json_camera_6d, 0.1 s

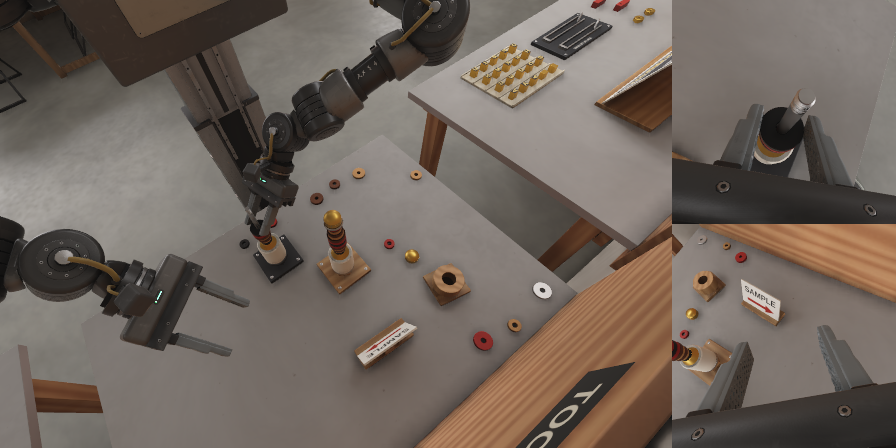R -151 145 458, 76 46 45, -23 85 -48, 59. L -171 1 698, -37 86 36, -77 -50 40, 37. Base. Camera 756, -11 -51 -85
{"right": {"position": [-0.151, 0.145, 0.458], "rotation": [0.603, -0.266, -0.752, -0.228, 0.846, -0.482], "gripper": 0.059}, "left": {"position": [-0.171, 0.001, 0.698], "rotation": [-0.523, 0.135, -0.842, -0.770, -0.498, 0.398], "gripper": 0.037}, "base": [0.000, 0.000, 0.000]}

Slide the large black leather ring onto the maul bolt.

{"right": {"position": [-0.151, 0.145, 0.458], "rotation": [0.603, -0.267, -0.751, -0.226, 0.846, -0.482], "gripper": 0.059}, "left": {"position": [-0.171, 0.003, 0.700], "rotation": [-0.523, 0.136, -0.842, -0.769, -0.500, 0.398], "gripper": 0.053}, "base": [0.000, 0.000, 0.000]}
